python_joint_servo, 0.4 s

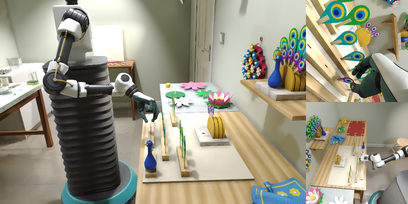R joints -29 33 113 -21 -58 32, 306 -460 886, -3 -53 -85, 98 -17 8, 16, tips 15 32 124, 24 62 126, 7 62 125, -10 40 66, -21 39 60. Torso joints 445. Base. Camera 128 -1397 1332, 19 92 -35, 97 -22 -4
arm.servo_j([-0.513, 0.574, 1.977, -0.363, -1.004, 0.555])
arm.gripper.move(0.016)
arm.move_thumb(0.015, 0.032, 0.124)
arm.move_index(0.024, 0.062, 0.126)
arm.move_middle(0.007, 0.062, 0.125)
arm.move_ring(-0.010, 0.040, 0.066)
arm.move_little(-0.021, 0.039, 0.060)
torso.move(0.445)
base.move(0.000, 0.000, 0.000)

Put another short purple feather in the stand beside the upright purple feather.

arm.servo_j([-0.486, 0.564, 1.882, -0.353, -0.937, 0.567])
arm.gripper.move(0.001)
arm.move_thumb(0.015, 0.039, 0.124)
arm.move_index(0.024, 0.054, 0.126)
arm.move_middle(0.007, 0.054, 0.125)
